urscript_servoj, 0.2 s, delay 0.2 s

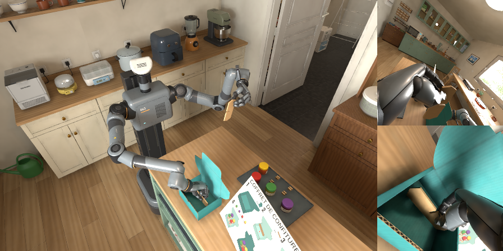R joints 73 38 -66 71 102 -48 -64, 712 -15 55, 38 6 -92, -7 100 4, 0, tips 17 40 124, 24 55 125, 6 56 124, -14 43 56. L joints 37 54 25 110 89 -81 73, 560 290 469, 17 -94 -28, -98 -18 1, 0, tips 17 -38 123, 24 -54 124, 6 -53 124, -14 -43 56. Torso joints 623. Base. Camera 1263 -369 1162, -66 36 -66, 52 85 -5
servoj([1.2702, 0.6592, -1.1547, 1.2320, 1.7794, -0.8380, -1.1150]) # right
rq_move(255) # right
set_thumb([0.017, 0.040, 0.124]) # right
set_index([0.024, 0.055, 0.125]) # right
set_middle([0.006, 0.056, 0.124]) # right
set_ring([-0.014, 0.043, 0.056]) # right
servoj([0.6477, 0.9368, 0.4418, 1.9203, 1.5544, -1.4097, 1.2717]) # left
rq_move(255) # left
set_thumb([0.017, -0.038, 0.123]) # left
set_index([0.024, -0.054, 0.124]) # left
set_middle([0.006, -0.053, 0.124]) # left
set_ring([-0.014, -0.043, 0.056]) # left
set_torso([0.623])
set_base([0.000, 0.000, 0.0000])

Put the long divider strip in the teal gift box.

servoj([1.2595, 0.6488, -1.1550, 1.2204, 1.7742, -0.8306, -1.1258]) # right
set_thumb([0.019, 0.052, 0.119]) # right
set_index([0.024, 0.047, 0.121]) # right
set_middle([0.006, 0.051, 0.122]) # right
set_ring([-0.013, 0.042, 0.056]) # right
servoj([0.6481, 0.9367, 0.4412, 1.9195, 1.5543, -1.4094, 1.2712]) # left
set_thumb([0.021, -0.060, 0.113]) # left
set_index([0.023, -0.041, 0.118]) # left
set_middle([0.006, -0.042, 0.119]) # left
set_ring([-0.013, -0.043, 0.056]) # left
